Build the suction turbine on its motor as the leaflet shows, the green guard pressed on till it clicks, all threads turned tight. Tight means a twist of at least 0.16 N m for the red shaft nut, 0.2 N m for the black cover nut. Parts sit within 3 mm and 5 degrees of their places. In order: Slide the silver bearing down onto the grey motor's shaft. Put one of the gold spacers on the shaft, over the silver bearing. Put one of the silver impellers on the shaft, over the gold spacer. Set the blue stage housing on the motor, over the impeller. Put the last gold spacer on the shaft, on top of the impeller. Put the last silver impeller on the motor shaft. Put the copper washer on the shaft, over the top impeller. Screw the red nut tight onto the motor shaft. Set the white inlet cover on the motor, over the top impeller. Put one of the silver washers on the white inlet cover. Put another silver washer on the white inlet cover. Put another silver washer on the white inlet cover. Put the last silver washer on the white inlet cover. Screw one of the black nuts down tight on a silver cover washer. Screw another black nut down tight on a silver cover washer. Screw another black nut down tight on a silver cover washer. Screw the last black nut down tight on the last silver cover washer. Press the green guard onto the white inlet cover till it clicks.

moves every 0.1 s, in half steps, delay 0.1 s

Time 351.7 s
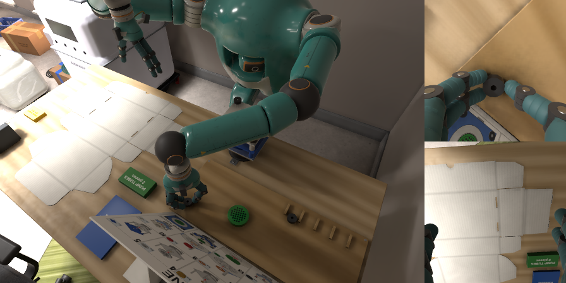C550 R438615421500600499583499444126t500425646i512574647m488574647e403591479 L476666327501600501598499520018t500518645i512483647m488482647e544602354

Lt500491497i500507498m500505498
Lt500488495i500509496m500507497
L500492500t500491497i500506498m500506498
L500480502500496500500t500490496i500508497m500508497
L503466510500482500500
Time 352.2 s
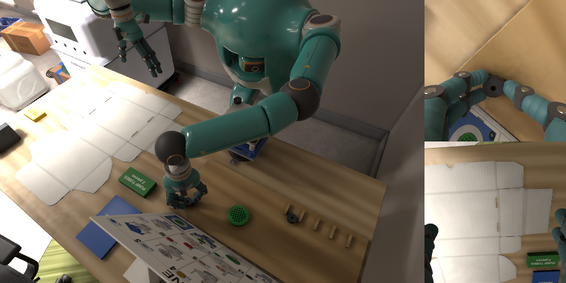C550 R438615421500600499583499444126t500425646i512574647m488574647e403591479 L476666327501600501598499520016t500517645i512484646m488483646e544602354

L509456519500464500500
L517448534500444500500t500489496
L525444549500430500500e545458490
Re500500500 L530444558500420500500i500509497m500509497e545454492
L528444559502412500500t500487495i500510496m500510496e542458496
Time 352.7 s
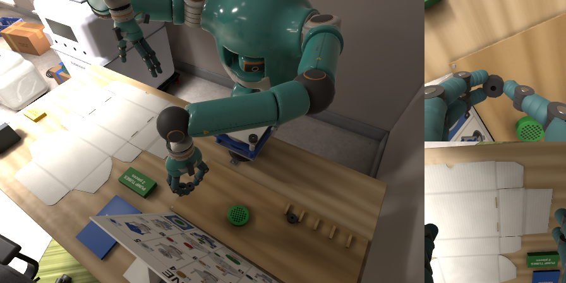C550 R438615421500600499583499444126t500425646i512574647m488574647e403591479 L479653334501600501582499557016t500517645i512484646m488484646e551594352

L528446559502406500500t500486494i500511496m500511496e536460499
L528444559502402500500e535460501
L530444558502402500500e531460504
L530448558502404500500e529460506
L529450561500408500500e527460508
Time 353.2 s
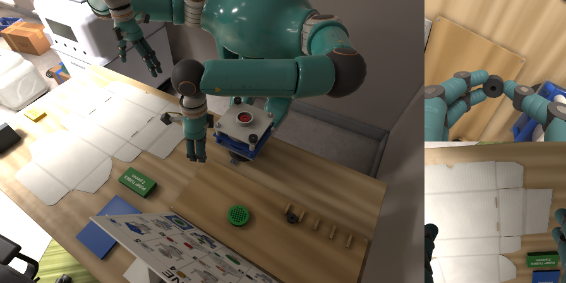C550 R438615421500600499583499444126t500425646i512574647m488574647e403591478 L487637351500600501508499600015t500517644i512485646m488484646e561582352

L531454562500414500500e524458511
L531466562502424500500
L528478559502436500500
L523492545502456500500
L514500530502478500500
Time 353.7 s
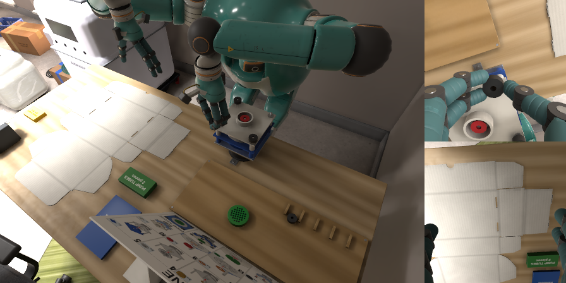C550 R438615421500600499583499444126t500425646i512574647m488574647e403591479 L496627367500600501438499578015t500517644i512485646m488484646e569572354

L508502515502492498500
hold
hold
L498500498500500500500
hold
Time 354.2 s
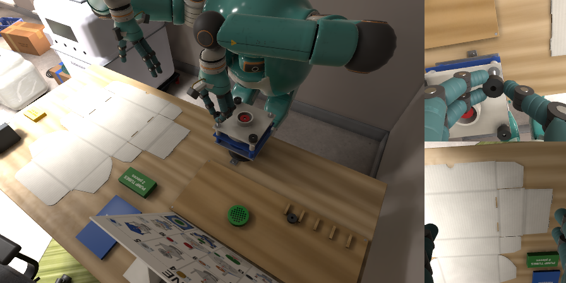C550 R438615421500600499583499444126t500425646i512574647m488574647e403591479 L498627371501600502430500571015t500517644i512485646m488484646e570571354

L500504498
L500508498
L500514498
L500518500
L500516500
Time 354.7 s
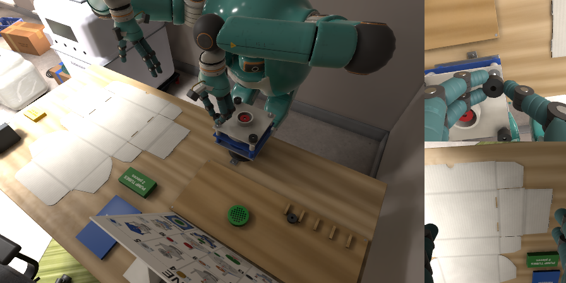C550 R438615421500600499583499444126t500425646i512574647m488574647e403591479 L498628371501600502430500571015t500517644i512485646m488484646e570572354

L500510500
L500508500
L500508500
hold
hold
